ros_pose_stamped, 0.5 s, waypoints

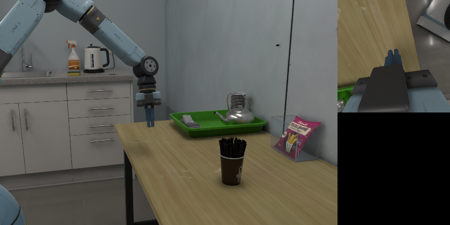R 462 557 880, 21 -19 -96, -80 -60 -6, 5. Camera 1141 -512 1217, -48 85 -22, 87 49 0
pose: {position: {x: 0.4620, y: 0.5573, z: 0.8802}, orientation: {x: 0.882, y: -0.448, z: 0.140, w: 0.039}}
gripper: {position: 0.0046}

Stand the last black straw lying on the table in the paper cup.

pose: {position: {x: 0.4956, y: 0.5478, z: 0.9984}, orientation: {x: 0.863, y: -0.390, z: 0.310, w: 0.083}}
gripper: {position: 0.0070}
